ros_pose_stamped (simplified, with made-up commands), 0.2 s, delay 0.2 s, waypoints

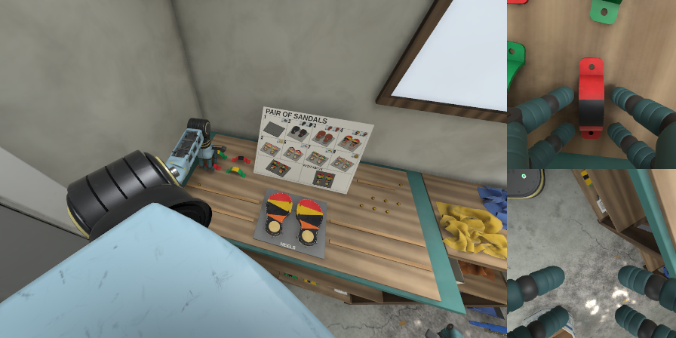R 342 -312 961, 18 0 -98, 98 -1 18, 38, tips 19 -27 111, 19 27 111, -19 27 111, -19 -26 111. L 332 579 890, 0 0 -100, -79 -61 1, 30, tips 18 23 131, 19 -23 131, -19 -23 131, -19 23 131. Base. Head 46 53. Camera 104 54 1564, 42 43 -80, 71 -70 0
right_pose: {position: {x: 0.3421, y: -0.3122, z: 0.9607}, orientation: {x: 0.707, y: 0.701, z: 0.064, w: 0.063}}
right_gripper: {position: 0.0376}
right_thumb: {thumb_x: 0.0187, thumb_y: -0.0269, thumb_z: 0.1112}
right_index: {index_x: 0.0186, index_y: 0.0269, index_z: 0.1112}
right_middle: {middle_x: -0.0186, middle_y: 0.0267, middle_z: 0.1113}
right_ring: {ring_x: -0.0186, ring_y: -0.0264, ring_z: 0.1107}
left_pose: {position: {x: 0.3316, y: 0.5788, z: 0.8903}, orientation: {x: 0.898, y: -0.440, z: -0.001, w: 0.003}}
left_gripper: {position: 0.0301}
left_thumb: {thumb_x: 0.0185, thumb_y: 0.0234, thumb_z: 0.1310}
left_index: {index_x: 0.0186, index_y: -0.0229, index_z: 0.1309}
left_middle: {middle_x: -0.0186, middle_y: -0.0232, middle_z: 0.1310}
left_ring: {ring_x: -0.0186, ring_y: 0.0230, ring_z: 0.1310}
base: {forward: 0.0000, left: 0.0000, turn_left: 0.000}
head: {pan: 0.796, tilt: 0.926}

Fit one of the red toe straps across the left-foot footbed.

right_pose: {position: {x: 0.3417, y: -0.3131, z: 0.9606}, orientation: {x: 0.708, y: 0.701, z: 0.064, w: 0.061}}
right_thumb: {thumb_x: 0.0187, thumb_y: -0.0263, thumb_z: 0.1110}
right_index: {index_x: 0.0186, index_y: 0.0277, index_z: 0.1117}
right_middle: {middle_x: -0.0186, middle_y: 0.0267, middle_z: 0.1111}
right_ring: {ring_x: -0.0186, ring_y: -0.0264, ring_z: 0.1108}
left_pose: {position: {x: 0.3317, y: 0.5788, z: 0.8852}, orientation: {x: 0.898, y: -0.440, z: 0.000, w: 0.001}}
left_gripper: {position: 0.0285}
left_thumb: {thumb_x: 0.0185, thumb_y: 0.0210, thumb_z: 0.1311}
left_index: {index_x: 0.0186, index_y: -0.0206, index_z: 0.1309}
left_middle: {middle_x: -0.0186, middle_y: -0.0209, middle_z: 0.1311}
left_ring: {ring_x: -0.0186, ring_y: 0.0207, ring_z: 0.1311}
base: {forward: 0.0000, left: 0.0003, turn_left: 0.000}
